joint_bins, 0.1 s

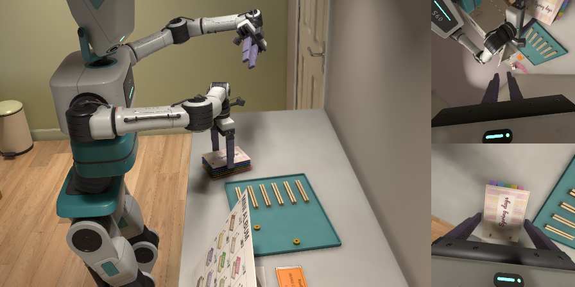R joints 88 -1 -100 78 -89 80 -121, 432 70 877, -1 0 -100, 35 -94 0, 123. L joints 102 40 -97 51 -12 93 154, 544 150 1203, -19 -93 -32, 58 16 -80, 22. Torso joints 376. Base. Camera 387 -1418 1761, 1 87 -49, 100 -5 -6

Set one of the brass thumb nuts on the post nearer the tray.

130 128 130 129 130 130 128 246 128 128 128 128 128 128 128 45 128 128 128 128
